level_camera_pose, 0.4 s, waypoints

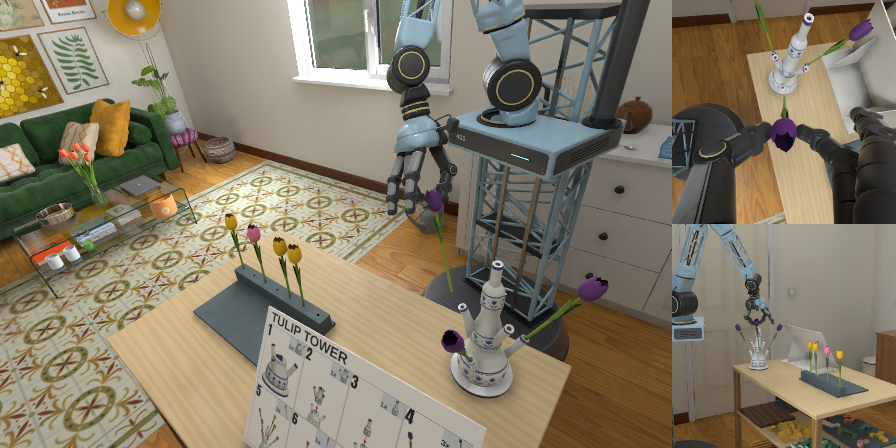R 171 422 726, 13 88 -45, -85 -14 -51, 28, tips 0 -27 176, 30 95 177, 0 25 178, -30 95 176. Base. Camera 776, -6 54 84, 99 11 0
R543605431513588455415486449028t500500500i500500500m500500500r500500500 B500500500

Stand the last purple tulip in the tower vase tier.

R546611427515587452416486448014t500515495m500474490r500501500
